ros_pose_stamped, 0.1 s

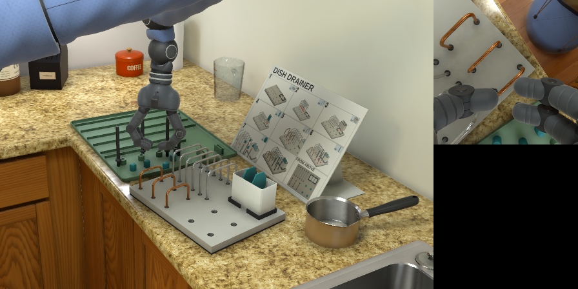R 603 -221 134, -21 -7 -98, -49 87 4, 15, tips 0 -19 158, 15 18 160, -15 18 160. Base. Camera -488 -1189 839, 74 52 -43, 59 -81 4
pose: {position: {x: 0.6029, y: -0.2213, z: 0.1337}, orientation: {x: 0.252, y: -0.962, z: 0.007, w: 0.108}}
gripper: {position: 0.0150}
thumb: {thumb_x: 0.0000, thumb_y: -0.0195, thumb_z: 0.1581}
index: {index_x: 0.0152, index_y: 0.0176, index_z: 0.1599}
middle: {middle_x: -0.0152, middle_y: 0.0184, middle_z: 0.1601}
base: {forward: 0.0000, left: 0.0000, turn_left: 0.000}

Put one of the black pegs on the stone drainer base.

pose: {position: {x: 0.6031, y: -0.2208, z: 0.1355}, orientation: {x: 0.252, y: -0.962, z: 0.007, w: 0.110}}
gripper: {position: 0.0151}
thumb: {thumb_x: 0.0000, thumb_y: -0.0193, thumb_z: 0.1582}
index: {index_x: 0.0152, index_y: 0.0173, index_z: 0.1597}
middle: {middle_x: -0.0152, middle_y: 0.0180, middle_z: 0.1599}
